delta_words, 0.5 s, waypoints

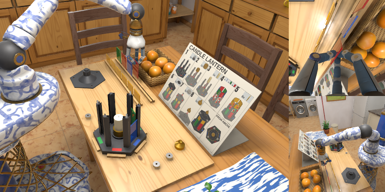R -26 629 1092, 0 100 -1, 89 0 45, 0, tips 0 -9 145, 5 4 144, -4 4 145. Base. Camera 763, 2 61 79, 100 -3 0

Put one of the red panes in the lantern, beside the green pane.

R left 5 up 91 near 45 ccw 11 tipleft 2 open 32t500526482i471482472m529481471 B500500500
